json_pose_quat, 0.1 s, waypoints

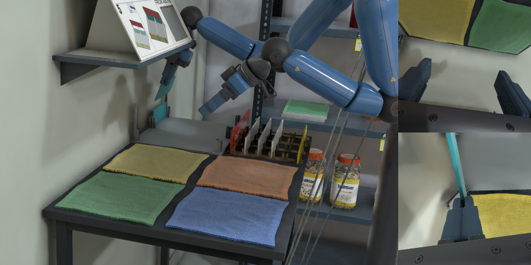R 638 -75 1030, 34 1 -94, -94 -1 -34, 4. L 403 250 1047, 71 0 -71, 0 100 1, 94. Base. Camera 83 1574 1395, 24 -92 -30, -96 -27 6
{"right": {"position": [0.638, -0.075, 1.030], "rotation": [0.124, -0.702, 0.691, -0.120], "gripper": 0.004}, "left": {"position": [0.403, 0.250, 1.047], "rotation": [0.384, 0.003, 0.923, 0.002], "gripper": 0.094}, "base": [0.000, 0.000, 0.000]}

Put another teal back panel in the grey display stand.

{"right": {"position": [0.657, -0.069, 1.030], "rotation": [0.124, -0.702, 0.691, -0.121], "gripper": 0.006}, "left": {"position": [0.403, 0.249, 1.047], "rotation": [0.378, 0.003, 0.926, 0.001]}, "base": [0.000, -0.001, 0.000]}
